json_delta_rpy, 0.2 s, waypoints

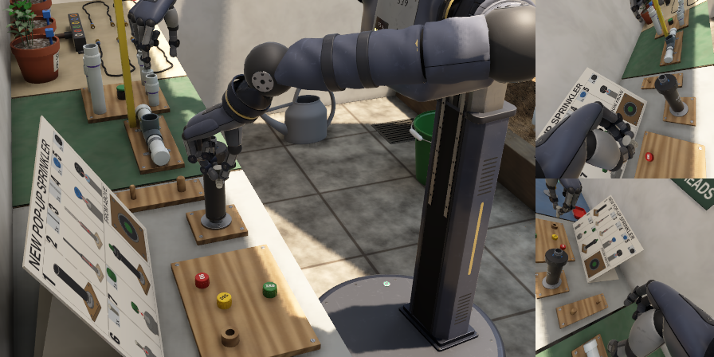R 526 -207 1056, 0 0 -100, 87 50 0, 40, tips 15 9 125, 15 84 125, 7 44 74, -10 40 66, -21 39 59. L 558 172 1001, 0 0 -100, -59 81 0, 2, tips 15 -35 124, 24 -56 125, 6 -48 125, -10 -42 60, -22 -40 55. Base. Camera 880 1049 1546, -36 -78 -52, -90 43 -1

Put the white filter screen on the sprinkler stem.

{"right": {"position": {"x": 0.5, "y": -0.7, "z": -0.3}, "thumb": {"thumb_x": 0.1, "thumb_y": -0.4, "thumb_z": 0.1}, "index": {"index_x": 0.0, "index_y": 0.2, "index_z": 0.0}, "middle": {"middle_x": 0.0, "middle_y": 0.0, "middle_z": 0.1}, "ring": {"ring_x": 0.0, "ring_y": 0.1, "ring_z": 0.0}, "little": {"little_x": 0.3, "little_y": -0.1, "little_z": 0.0}}, "left": {"position": {"x": -15.7, "y": -49.7, "z": 14.7}, "rotation": {"roll": 0.0, "pitch": 0.4, "yaw": 11.1}, "grip": 0.00, "thumb": {"thumb_x": 0.2, "thumb_y": -4.8, "thumb_z": -1.5}, "index": {"index_x": -0.9, "index_y": 3.9, "index_z": -1.4}, "middle": {"middle_x": -0.1, "middle_y": 0.7, "middle_z": -0.7}, "ring": {"ring_x": -0.1, "ring_y": 0.3, "ring_z": 0.3}, "little": {"little_x": 0.2, "little_y": 0.0, "little_z": -0.2}}}
